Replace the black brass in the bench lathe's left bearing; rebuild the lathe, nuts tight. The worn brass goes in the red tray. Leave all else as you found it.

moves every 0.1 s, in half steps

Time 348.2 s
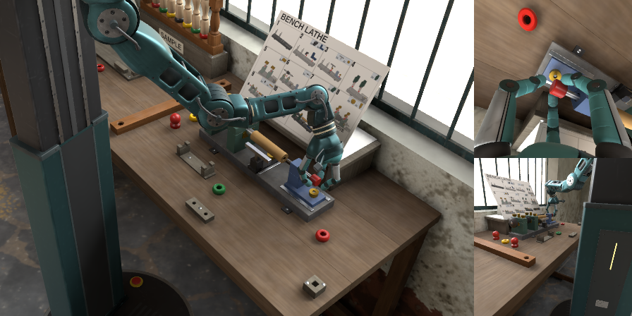C539 R571741531500600500434500575032t500477652i522513652m479512652e497681524

Rt500511495i485491492m515492492
Rt500515493i480489489m519489489
Rm518490490
Rt500504498
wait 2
R498498501
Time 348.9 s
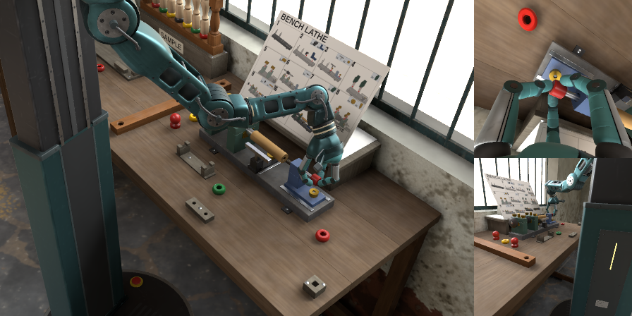C539 R571741531500600500434500575019t500490646i520511651m481511650e497681524

R497498503
R493496506
R493496506
R494496508
R495496505
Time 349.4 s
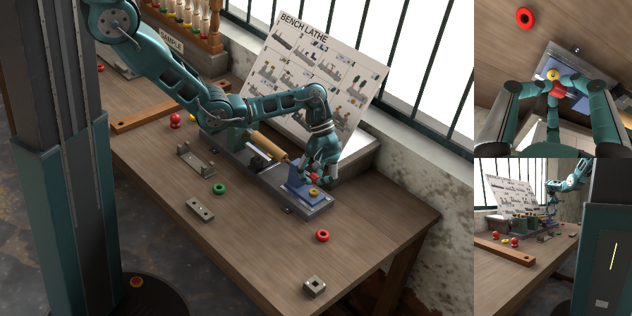C539 R570741532500600500434500575019t500490646i520511651m481511650e496682524

hold
hold
R497496505
R494496508
R493496510
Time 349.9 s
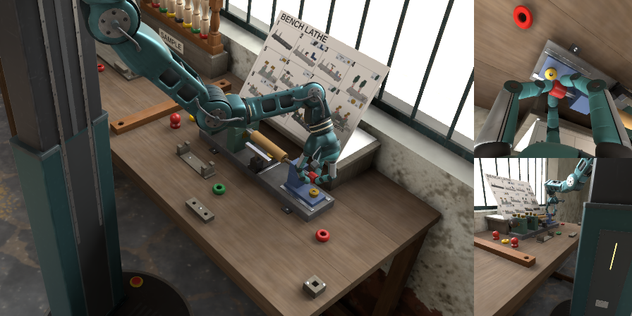C539 R569741533500600500434500575019t500490646i520511651m481511650e495682524

R491496511
R491496511
R491496513
R491498513
R491498513
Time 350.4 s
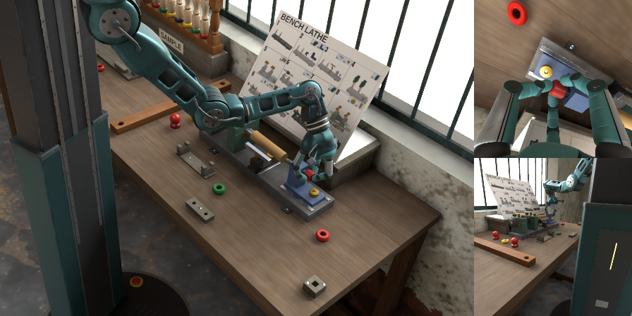C539 R567741535500600500434500575019t500490646i520511651m481511650e494683525

R491498511
R493498510
R494498508
hold
hold
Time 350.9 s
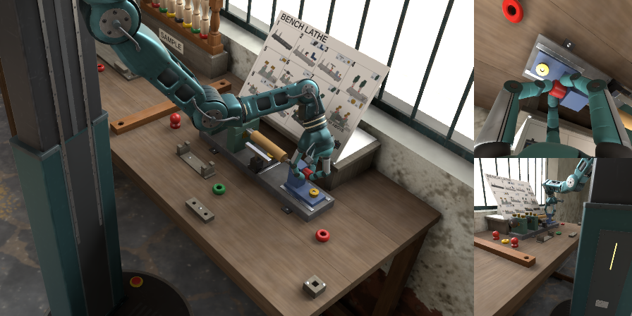C539 R566741537500600500434500575019t500490646i520511651m481511650e492684526

Ri491495496m509495496
R497496503t500499500i499500500m501500500
R497494503i501500500m499500500
R497492503t500498500i501501500m499501500
R499478502t500498500i501501499m499501499
R498460501t500497500i502501499m498501499
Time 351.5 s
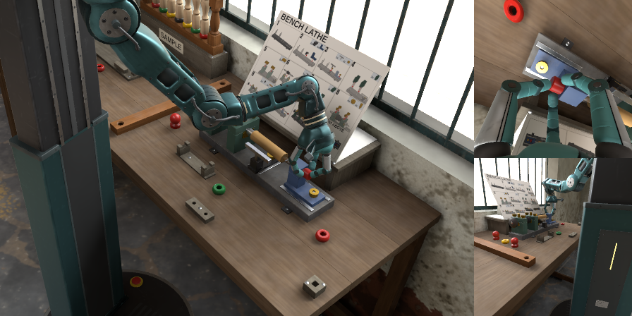C539 R565739537500600500434500575024t500488647i522513651m479512651e492684526

R484440496t500485503i509505500m492505500
R466428491t500477505i516509501m486508502
R450422485t500473505i517510502m483510502
R441426483t500478503i514508501m485509501
R451444487t500486501i507504500m491505500
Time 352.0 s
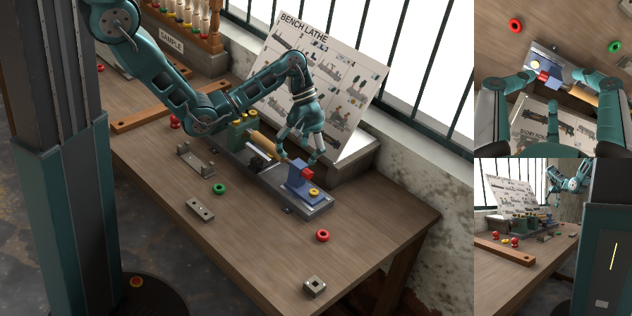C539 R556720535501600500434500575069t500459652i539522652m463521652e487688524

R468466490i503502500
R484482494499500502500m498501500
R493492498
hold
hold
hold
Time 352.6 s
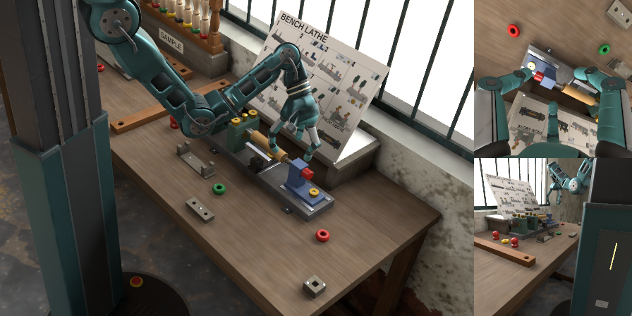C539 R551715534500600500434500575079t500452652i542524652m458524652e486689524

hold
hold
hold
hold
hold
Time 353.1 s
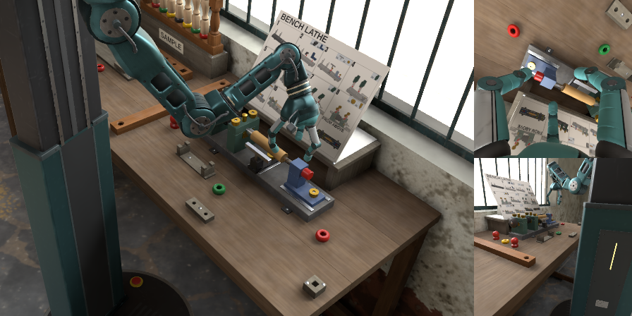C539 R551715534500600500434500575079t500452652i542524652m458524652e486689524

hold
hold
hold
hold
hold
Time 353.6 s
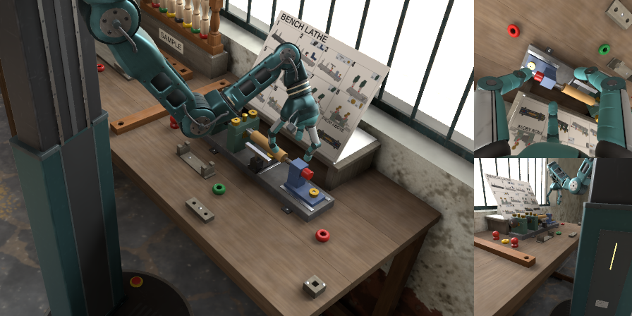C539 R551715534500600500434500575079t500452652i542524652m458524652e486689524

done
